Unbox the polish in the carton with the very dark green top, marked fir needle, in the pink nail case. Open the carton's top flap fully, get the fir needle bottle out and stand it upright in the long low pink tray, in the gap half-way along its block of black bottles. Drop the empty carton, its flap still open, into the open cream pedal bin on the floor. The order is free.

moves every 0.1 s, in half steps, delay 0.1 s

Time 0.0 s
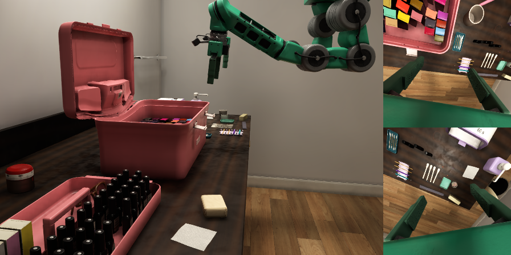C512 R532517690495600492452505588104e621493693 L519525579492599513522489597104e610502575

hold
B502504500
B505514500
B511527500
B516541500
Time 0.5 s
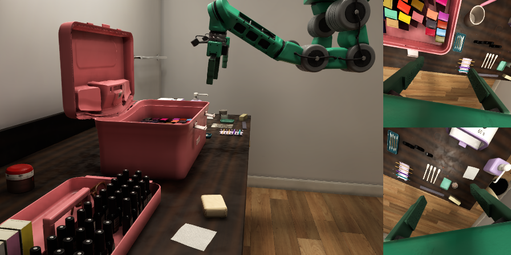C512 R531516688495600492452505588104e620493691 L517525577492599513522489597104e609502573

B520551500
B523557500
B524559500
B523558500
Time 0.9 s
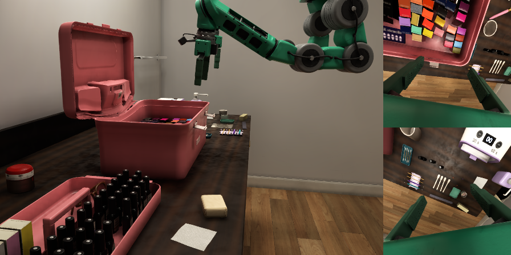C512 R517517665495600492452505588104e605493668 L503525554492599513522489597104e594502550

B521552499
B517543499
B513531500
B507517500
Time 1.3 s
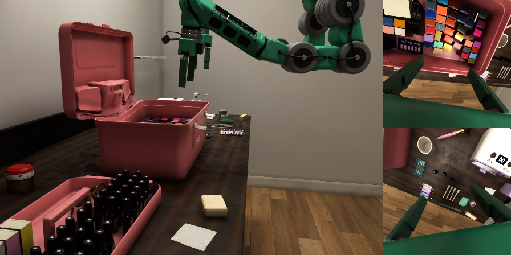C512 R506516648495600492453505588104e595493651 L492525537492599513522489597104e584502533

hold
hold
hold
hold
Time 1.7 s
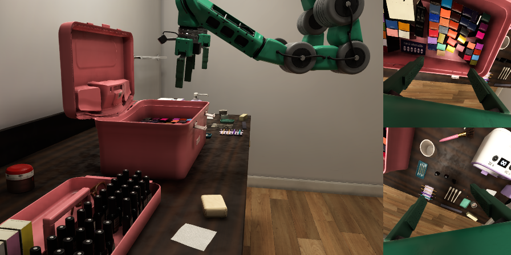C512 R506517648495600492453505588104e594493650 L492525536492599513522489597104e583502532

hold
hold
hold
L495506513500500502460
L490512529501500504460
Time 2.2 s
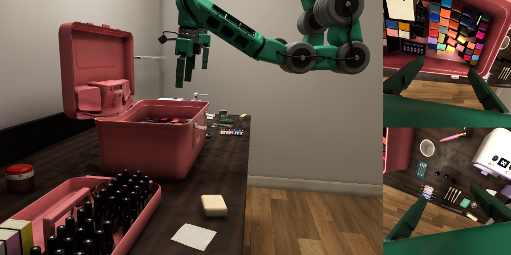C512 R506517647495600492453505588104e594493650 L492525536492599513522489597104e583502532

L481522555501500506460
L475530577502500508460
L468538592502500508460
L465538597502500510460
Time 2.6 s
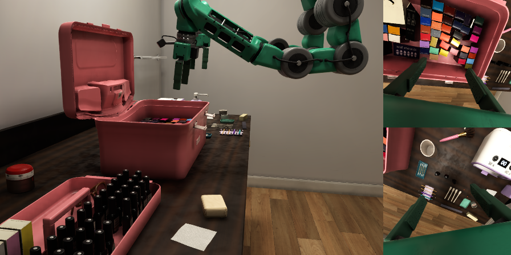C512 R506517647495600492453505588104e594493650 L488530548487598514523490597083e580509535

L466540599502500510464
L467542597502500512500
L468550582504500509500
L470556561504500507500
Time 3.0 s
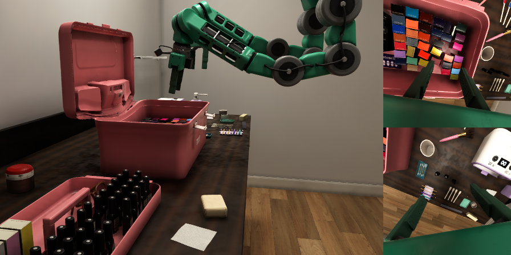C512 R506517647495600492453505588104e594493650 L481539568481597515524490597047e577515541

L473566536
L476574523
L480578512
L481570508
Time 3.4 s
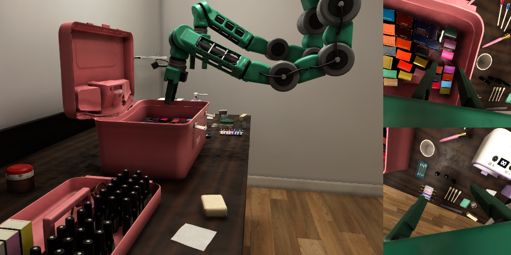C512 R506517647495600492453505588104e594493650 L476552575480597516524489597042e576519543

L487554505
L491536504
Re500498500 L496518501e500514500
hold
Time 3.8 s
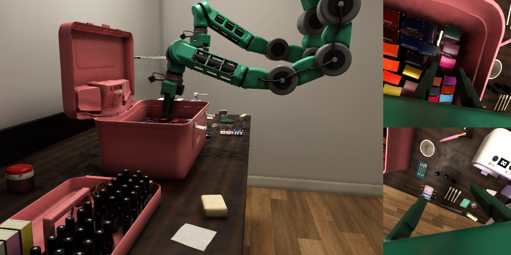C512 R506517647495600492453505588104e594493650 L473562577479597516524489597042e576521543

hold
hold
L500502500
hold
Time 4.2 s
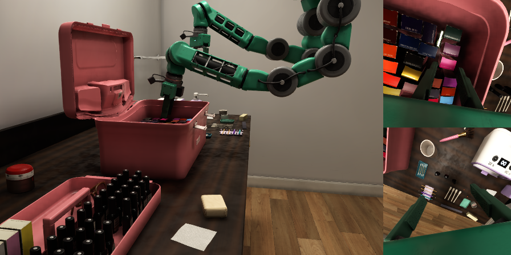C512 R506516647495600492453505588104e594493650 L473562577479596516524489597042e576522543

hold
L500502502
hold
hold
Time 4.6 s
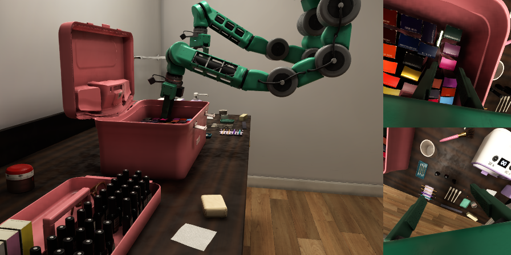C512 R506517647495600492453505588104e594493650 L473563577479596516524489597042e576522543

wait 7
L500504500
L500508502
L500512502
L500512502
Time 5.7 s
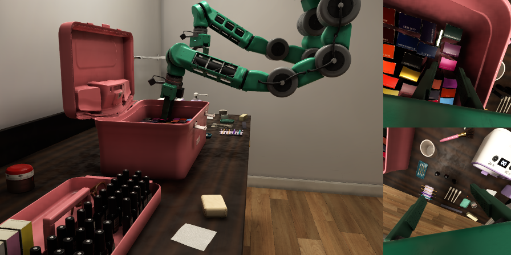C512 R506517647495600492453505588104e594493650 L473564577479597516524489597042e576523543

L500512500
L500512500
L500512500
L500512500
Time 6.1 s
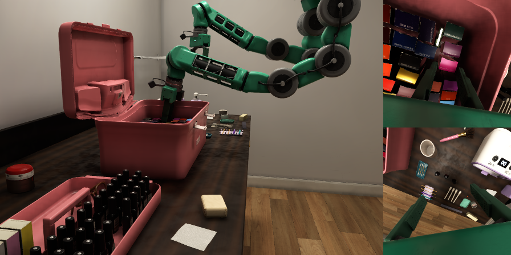C512 R506517647495600492453505588104e594493650 L473566577479596516524489596042e576523543

L496508503
L491502504
L487498505
L486498503
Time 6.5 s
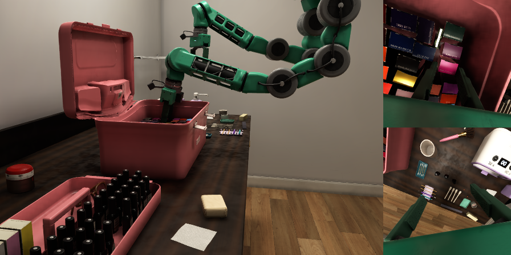C512 R506517647495600492453505588104e594493650 L472567578479596516524489597042e576523543

L488500502
L488500502
L488502502
L488500502
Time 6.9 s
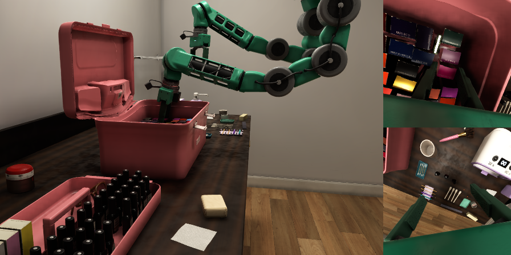C512 R506517647495600492453505588104e594493650 L470567578479597516524489597042e573522544

L488500502
L491500504
L495500507
L500500510
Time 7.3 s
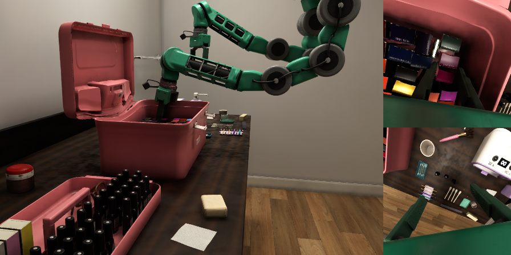C512 R506517647495600492453505588104e594493650 L468567579479596516524489596042e571521544

L500500510
L495500507
L491500504
L488500502
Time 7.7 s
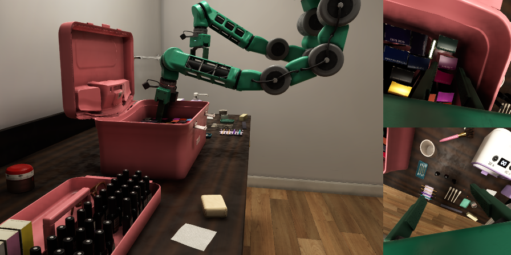C512 R506517647495600492453505588104e594493650 L467568581479597516524489597042e570520545

L486500501
L486500501
L486498501
L488500502
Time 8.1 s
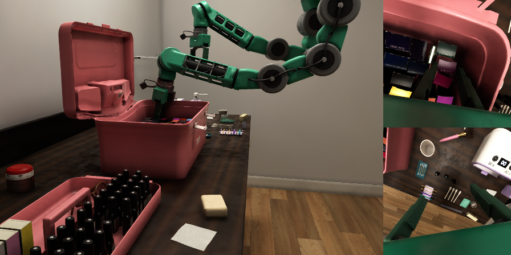C512 R506516647495600492453505588104e594493650 L464567581479597516524489597042e568519546

L488500502
L490500502500494500505
L492500500500484500500
L493500495500474500500
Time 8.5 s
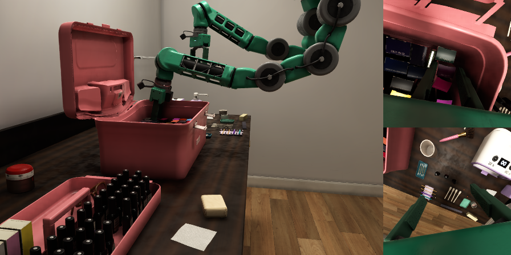C512 R506517647495600492453505588104e594493650 L462567581479597515519489598044e566518546

L492500491500470500500
L491500494500478500500
L489502496498494500500
L487502499498506500500
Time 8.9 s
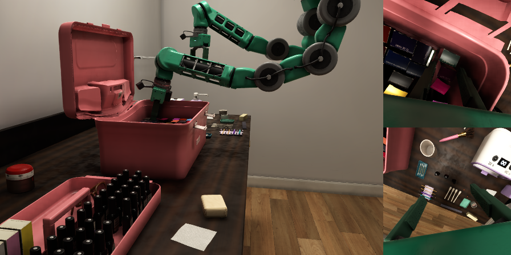C512 R506517647495600492453505588104e594493650 L461568580477597512505489599047e566518547

L488500500500512502500
L488500500500516500500
L489504498500520500500
L488502500500520500500
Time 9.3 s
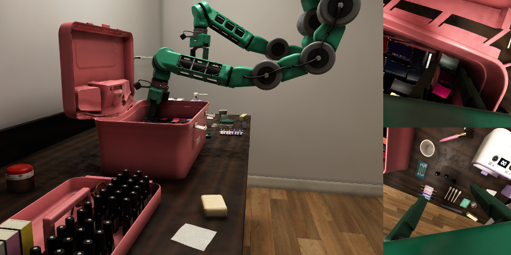C512 R506517647495600492453505588104e594493650 L458568580478597514516490598047e563516547

L488502500500514500500
L488502502500510500500
L490502502
hold
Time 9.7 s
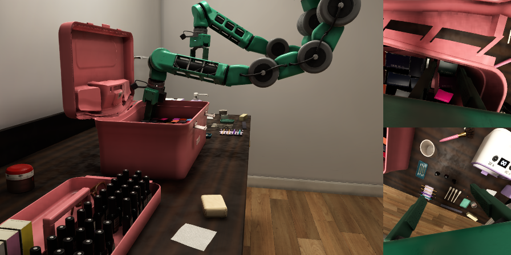C512 R506516647495600492453505588104e594493650 L456568580479597515524490597047e561515547

hold
hold
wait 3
L500498498
hold
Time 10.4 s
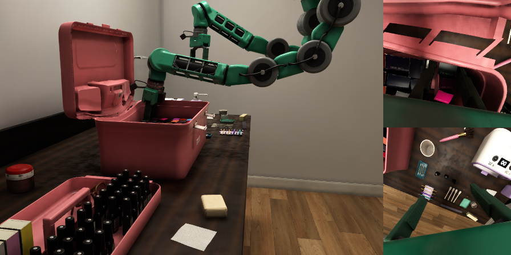C512 R506517647495600492453505588104e594493650 L456568580479597515524490597047e560514547

hold
hold
hold
L500500498500502500486
hold
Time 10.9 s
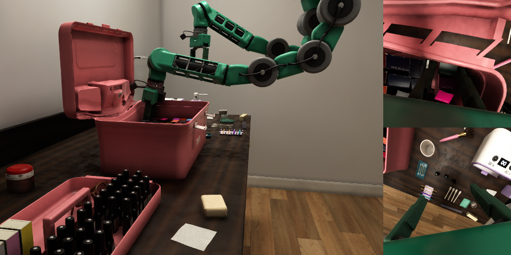C512 R506517647495600492453505588104e594493650 L456568580479597515524490597047e560514547

L500500498500500500500
hold
hold
hold
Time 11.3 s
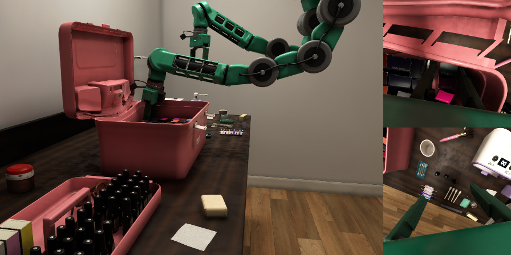C512 R506517647495600492453505588104e594493650 L455568580479597515524490597041e560514547

hold
hold
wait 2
L500494500
L500486500
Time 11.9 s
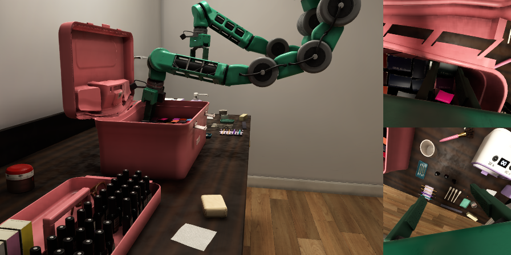C512 R506517647495600492453505588104e594493650 L455568580479597515524490597036e560514547

L500470500
L500456500
L500438500
L502420498
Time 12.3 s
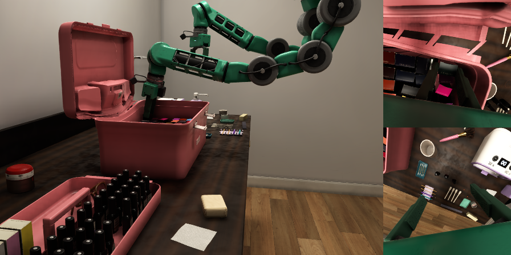C512 R506517647495600492453505588104e594493650 L456562580479597515524490597036e560513547

L509404494
R500498498500500500460 L517398492
R494494489500504500460 L531398490
R487484476502512502460 L542402485
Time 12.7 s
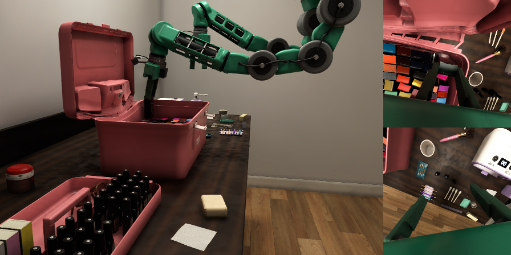C512 R506516647495600492453505588104e594493650 L458542579479596516524490597036e559509547

R475470456502522502500 L548414484496502503500
R464456436502530502500 L545426489493506506500
R455450423505534503460 L536454499486512513500
R454452418505534503462e455458462 L526474507481518518500
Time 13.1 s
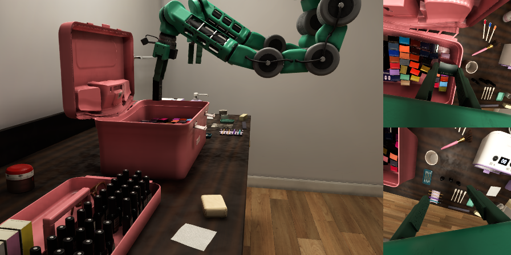C512 R500510637494600495468503595084e589490647 L467526576476596513527493596036e564507546

R460474414503528504500e466462462 L523492512478520521500e526508505
R466494417502522502500e472474463 L519494514478520523500
R476516432e481494469 L518498517477520525500
R485520448500504502500e489506478 L520498516477522525500e527520504
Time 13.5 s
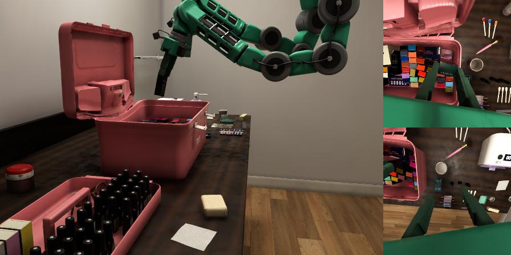C512 R491506619492600499486500599054e580482638 L472524579460592502540516590036e574512548

R494516473 L518494517477522525500
L518494517477522527500
R500502498 L520496516477520527500
L518494519477520525500
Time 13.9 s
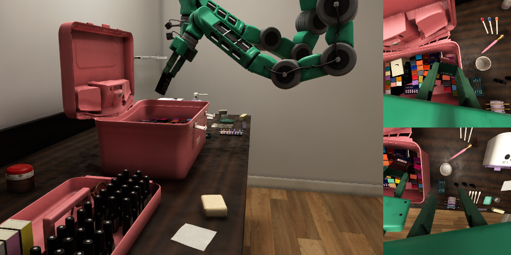C512 R491508615492600499486500599050e580483636 L475522582445584496548535580036e581516548

L516492517477520525500
L516492519477522525500
L518494519479522525500
L519494521479522525500
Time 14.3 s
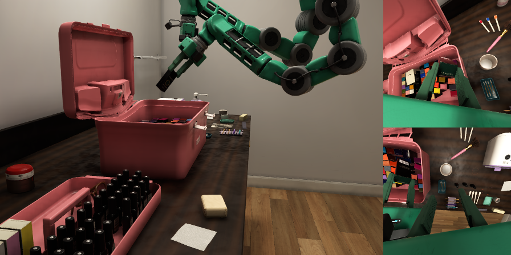C512 R491508615491600499486500599050e580483636 L479521586429570493551558564036e593523546

L519490521477520525500
L521488520477520525500
L522490526475522528500
L521490524473522528500
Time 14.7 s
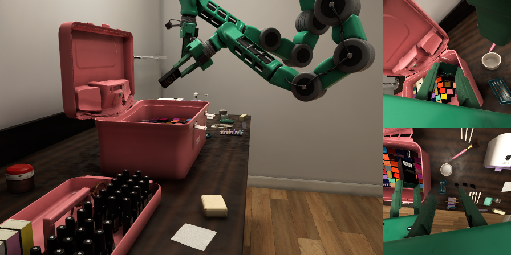C512 R490508615491600498486501599050e580483636 L483519590417556495547575547036e602527542

L521492522473522528500
L519490523475520526500
L521492522477520525500
L521490522477520525500
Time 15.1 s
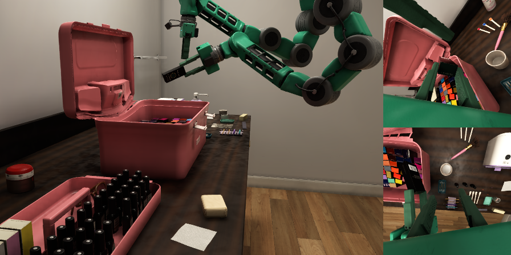C512 R490508615491600499486500599050e580483636 L487517595408539499537589526036e609530536

L523490522477522527500
L524490526479522525500
L526494537480518523500
L531494551485514517500
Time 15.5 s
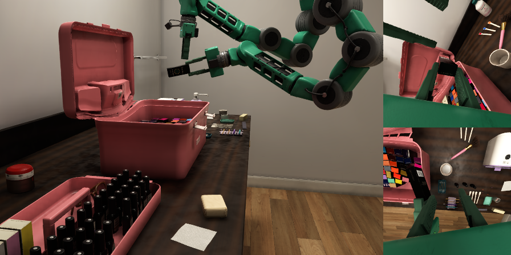C512 R491508615491600499486500599050e580483636 L491515599403525507526596510036e614531531

L537496568490510512500
L538496576
L532498567
L522498548
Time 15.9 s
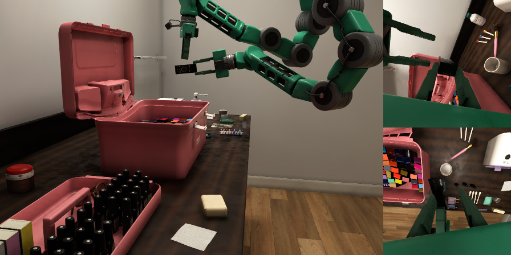C512 R491508615491600499486500599050e580483636 L499515613402518511519598502036e614532531

L511502522
L504500509
hold
hold
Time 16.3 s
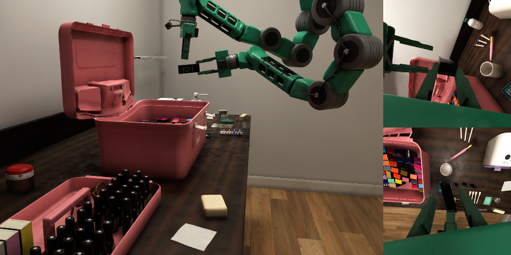C512 R490508615491600499486500599050e580483636 L501515617402519511519598503036e612532534

hold
L500500498
hold
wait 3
R500508500500502500488
